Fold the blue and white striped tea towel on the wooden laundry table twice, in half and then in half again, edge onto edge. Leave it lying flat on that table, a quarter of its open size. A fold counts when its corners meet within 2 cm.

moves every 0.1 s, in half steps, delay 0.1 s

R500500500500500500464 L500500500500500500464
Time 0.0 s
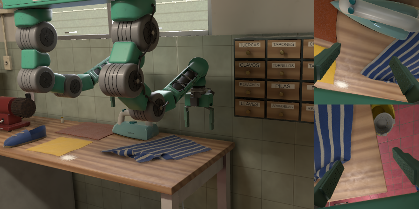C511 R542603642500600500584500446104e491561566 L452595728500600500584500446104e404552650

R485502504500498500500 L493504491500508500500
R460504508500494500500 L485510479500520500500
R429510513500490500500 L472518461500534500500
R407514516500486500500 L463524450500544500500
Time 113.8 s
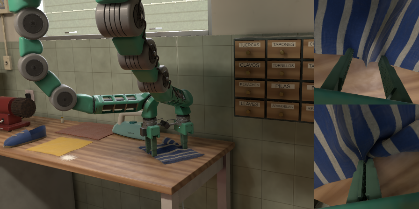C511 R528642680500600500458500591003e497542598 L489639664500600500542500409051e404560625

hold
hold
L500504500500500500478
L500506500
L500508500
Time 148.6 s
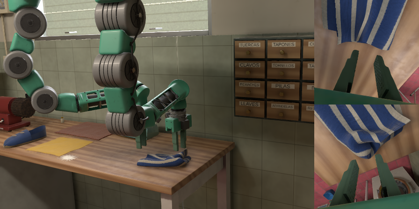C511 R520622625500600500575500566040e476565542 L480625646501600500456500410032e390560618

R510496528500542500500 L507500517500498500500
R510498528500542500500 L509500518500498500500
R510496528500540500500 L509502518500498500500
R508498528500540500500 L509504520500498500500
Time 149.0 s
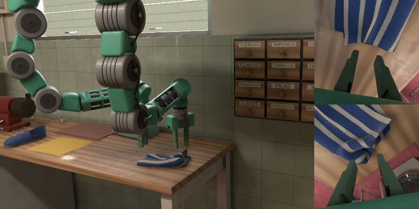C511 R522621630500600500590500543040e479565547 L482625649500600500457500410032e392559619

R508500528500542500500 L509506520500498500500
R508504528500542500500 L511506520500498500500
R510506528502540500500 L509508518500498500500
R508508528502542500500 L511508520
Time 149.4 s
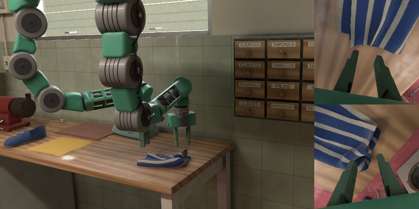C511 R524622635500600500599500517040e481565552 L484626653500600500458500409032e395559620

R508508528500542500500 L509512520500498500500
R506506527500542500500 L511512520500498500500
R508508529500540500500 L509512518500496500500
R506508527500542500500 L509512518
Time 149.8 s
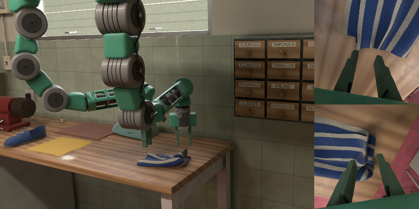C511 R525623640500600500599500490040e483564556 L486628656500600500460500409032e398559622

R506516525500538500500 L508518515
R505528521500534500500 L508532515500498500500
R504540515500524500500 L506542511
R503544509500516498500 L503548505
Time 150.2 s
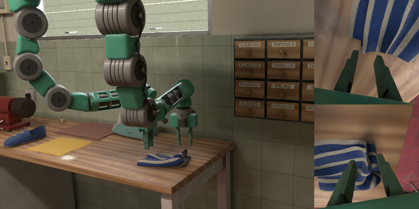C511 R527627645500600500594500466040e485564560 L487633659500600500461500408032e401559623

R500540502 L500542500
R500532500 L498534498
R500520500502502500500 L500520500
R502510502
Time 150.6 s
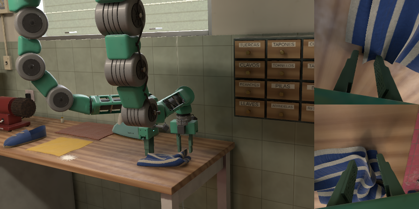C511 R527634645501600500592499462040e485564561 L487640660500600500461500408032e402560624

hold
hold
hold
R500504498500498500460 L499506496500500500468
R500506500 L497508493
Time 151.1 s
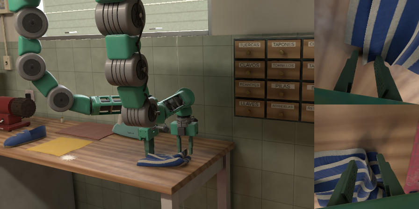C511 R527635646501600500592500461040e485564561 L488641660500600500461500408031e401560624

R500508498 L494510489
R500506500 L492510485
R498506498 L494510487
L495508491
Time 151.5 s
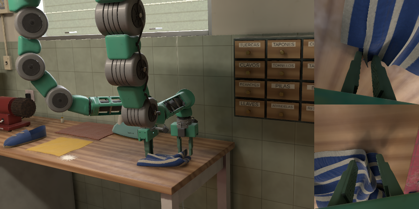C511 R527636646500600500592500462031e485564561 L487641658500600500461500408011e400560623

R500502500
hold
hold
hold
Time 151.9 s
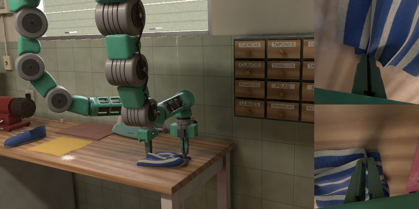C511 R526637646500600500593500462003e485564561 L487642657501600500461500408002e400560623

hold
hold
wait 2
L503494507500508502500
L512486514500516502500
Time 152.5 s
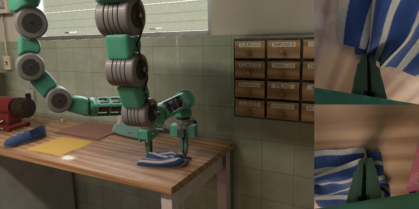C511 R526637646500600500593501462003e485564561 L487641657501600500460500408002e400560623

L529484525502524502500
L538492532502530500500
L544502533500530500500
L538508530500528500500
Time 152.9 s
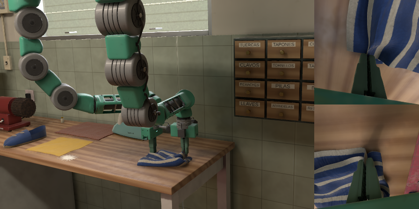C511 R527637646501600500592500462003e485564561 L493640662500600500445500416002e408558626

L525512520500524500500
L511514510500518498500
L502514502500510498500
L498512500
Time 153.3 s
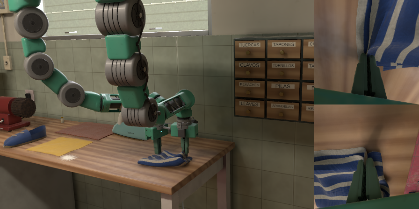C511 R527637646500600500592500462003e485564561 L497642665501600500435500424002e412557628

L491508505
L482508509
L476508514
L476508514
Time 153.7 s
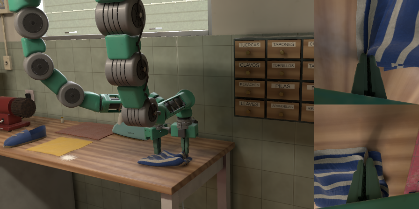C511 R527637646500600500592500462003e485564561 L495642667501600500435501424002e411557628

L480504509
L487500504
L492498501
hold
